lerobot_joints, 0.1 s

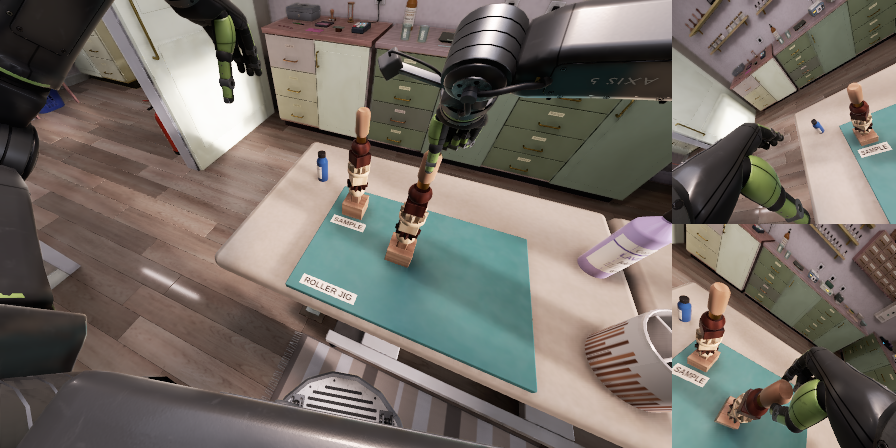R joints 127 28 -113 105 -97 79 -85, 509 -109 350, 0 0 -100, 94 -33 0, 16, tips 15 24 124, 15 67 125, 7 43 70, -9 40 62, -21 40 56. L joints 103 47 -65 93 74 -98 41, 533 247 456, 0 0 -100, -100 0 0, 96, tips 15 12 123, 21 -106 124, 4 -106 125, -13 -107 122, -28 -104 102. Torso joints 405. Camera 99 13 630, 62 10 -77, 16 -99 0
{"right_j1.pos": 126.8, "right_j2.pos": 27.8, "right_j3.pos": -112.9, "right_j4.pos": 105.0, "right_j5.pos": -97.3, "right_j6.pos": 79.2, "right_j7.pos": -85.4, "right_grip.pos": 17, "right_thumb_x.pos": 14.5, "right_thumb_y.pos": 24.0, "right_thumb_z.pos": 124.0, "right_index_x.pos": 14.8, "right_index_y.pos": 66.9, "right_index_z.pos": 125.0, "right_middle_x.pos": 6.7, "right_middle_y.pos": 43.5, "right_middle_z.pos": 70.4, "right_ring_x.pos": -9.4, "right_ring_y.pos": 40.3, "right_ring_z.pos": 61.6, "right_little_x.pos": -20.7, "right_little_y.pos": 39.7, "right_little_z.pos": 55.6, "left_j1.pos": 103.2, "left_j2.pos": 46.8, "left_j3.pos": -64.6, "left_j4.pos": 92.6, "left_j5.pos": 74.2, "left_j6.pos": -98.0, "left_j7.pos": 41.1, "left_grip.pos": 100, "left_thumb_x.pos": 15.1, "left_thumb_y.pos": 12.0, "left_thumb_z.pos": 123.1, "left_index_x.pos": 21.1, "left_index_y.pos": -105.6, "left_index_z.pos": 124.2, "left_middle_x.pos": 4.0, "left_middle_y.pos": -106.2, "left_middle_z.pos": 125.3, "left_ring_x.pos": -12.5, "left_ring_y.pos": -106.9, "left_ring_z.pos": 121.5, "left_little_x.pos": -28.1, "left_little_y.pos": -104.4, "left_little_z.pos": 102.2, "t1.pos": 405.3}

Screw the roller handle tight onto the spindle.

{"right_j1.pos": 126.6, "right_j2.pos": 17.4, "right_j3.pos": -115.0, "right_j4.pos": 95.0, "right_j5.pos": -89.0, "right_j6.pos": 93.1, "right_j7.pos": -64.0, "right_grip.pos": 1, "right_thumb_x.pos": 16.5, "right_thumb_y.pos": 38.6, "right_thumb_z.pos": 120.2, "right_index_x.pos": 17.1, "right_index_y.pos": 53.0, "right_index_z.pos": 121.2, "right_middle_x.pos": 6.7, "right_middle_y.pos": 43.5, "right_middle_z.pos": 67.4, "right_ring_x.pos": -10.4, "right_ring_y.pos": 40.3, "right_ring_z.pos": 58.6, "right_little_x.pos": -20.0, "right_little_y.pos": 39.9, "right_little_z.pos": 54.3, "left_j1.pos": 103.2, "left_j2.pos": 46.8, "left_j3.pos": -64.5, "left_j4.pos": 92.5, "left_j5.pos": 74.2, "left_j6.pos": -98.1, "left_j7.pos": 41.0, "left_grip.pos": 100, "left_thumb_x.pos": 15.1, "left_thumb_y.pos": 12.0, "left_thumb_z.pos": 123.1, "left_index_x.pos": 21.1, "left_index_y.pos": -105.6, "left_index_z.pos": 124.2, "left_middle_x.pos": 4.0, "left_middle_y.pos": -106.2, "left_middle_z.pos": 125.3, "left_ring_x.pos": -12.5, "left_ring_y.pos": -106.9, "left_ring_z.pos": 121.5, "left_little_x.pos": -28.1, "left_little_y.pos": -104.4, "left_little_z.pos": 102.2, "t1.pos": 404.9}
